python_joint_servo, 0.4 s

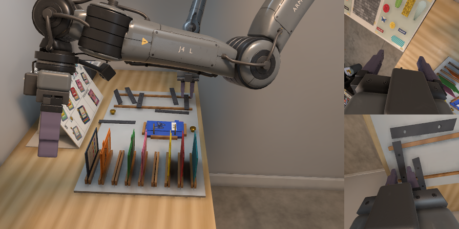R joints -56 50 -17 103 -11 -34 -6, 5 -380 877, 0 0 -100, 90 -45 0, 29. L joints 33 9 -11 79 -28 -99 24, 635 266 1177, 25 28 -93, -12 -94 -31, 94. Torso joints 786. Base. Camera 657 779 1496, -39 -78 -48, -90 43 4
right.servo_j([-0.984, 0.867, -0.304, 1.803, -0.192, -0.596, -0.105])
right.gripper.move(0.029)
left.servo_j([0.576, 0.155, -0.189, 1.387, -0.483, -1.729, 0.417])
left.gripper.move(0.094)
torso.move(0.786)
base.move(0.000, 0.000, 0.000)

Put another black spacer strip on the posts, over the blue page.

right.servo_j([-0.910, 0.813, -0.348, 1.699, -0.174, -0.560, -0.156])
